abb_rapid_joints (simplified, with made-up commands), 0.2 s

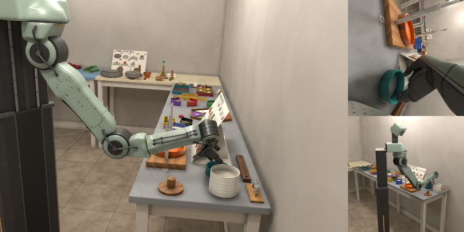R joints -30 32 76 50 -92 -122, 556 466 68, 35 53 -77, -84 54 0, 38, tips 19 19 152, 28 98 154, 6 56 130, -13 48 80. Torso joints 653. Base. Camera 1039 -694 632, -50 82 -29, 84 54 5
MoveAbsJ [-29.6,32.3,76.2,50.2,-92.0,-121.8], v10, fine, tool0;
g_MoveTo 38.3;
Set_thumb [18.8,19.3,151.9];
Set_index [28.2,97.6,153.6];
Set_middle [6.5,55.8,130.1];
Set_ring [-13.4,48.5,79.5];
Set_torso [653.0];
Set_base [0.0,0.0,0.0];

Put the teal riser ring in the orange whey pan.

g_MoveTo 80.0;
Set_thumb [19.4,-12.7,148.0];
Set_index [21.0,124.5,148.7];
Set_middle [7.6,51.7,92.5];
Set_ring [-13.1,48.8,78.7];
